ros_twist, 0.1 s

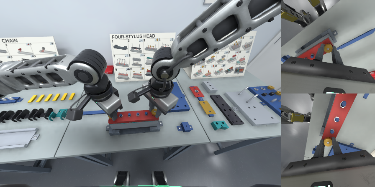R 315 -57 985, 0 0 -100, 79 61 0, 25. L 301 113 986, 0 0 -100, 65 76 0, 25. Base. Head 0 48. Camera 119 0 1310, 67 0 -74, 0 -100 0

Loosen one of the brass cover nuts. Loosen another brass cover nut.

right_twist: {linear: {x: 0.000, y: 0.000, z: 0.000}, angular: {x: -0.01, y: 0.00, z: 2.10}}
right_gripper: {position: 0.000}
left_twist: {linear: {x: 0.000, y: 0.000, z: 0.000}, angular: {x: 0.00, y: 0.00, z: 2.15}}
left_gripper: {position: 0.000}
cmd_vel: {linear: {x: 0.000, y: 0.000}, angular: {z: 0.00}}
head: {pan: 0.00, tilt: 0.00}
